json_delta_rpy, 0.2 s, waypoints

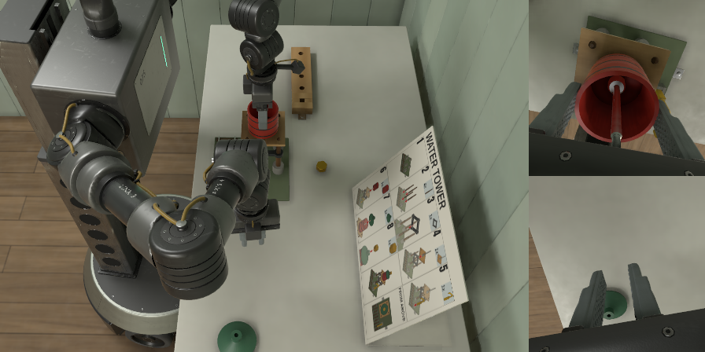R 390 -270 931, 0 0 -100, 97 26 0, 25. L 363 71 961, 1 0 -100, 14 -99 0, 75. Base. Camera 504 -835 1989, -9 57 -82, 99 15 0

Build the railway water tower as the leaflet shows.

{"right": {"position": {"x": -1.4, "y": -28.9, "z": -17.9}, "rotation": {"roll": 0.0, "pitch": 0.1, "yaw": -0.1}, "grip": 0.40}, "left": {"position": {"x": 0.0, "y": 0.7, "z": 3.4}, "rotation": {"roll": 0.1, "pitch": 0.0, "yaw": 0.0}, "grip": 0.87}, "base": {"forward": -0.1, "left": 0.0, "turn_left": 0.0}}
